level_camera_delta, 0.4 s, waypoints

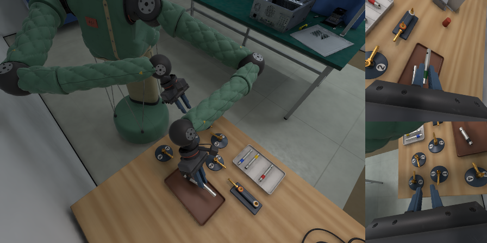R 29 596 481, 50 82 -27, -64 13 -76, 21. L 86 645 181, 36 77 -53, -58 -26 -77, 12. Camera 735, 2 82 57, 100 -2 0

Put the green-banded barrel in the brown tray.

R475493510504500506500 L485526471504511470488
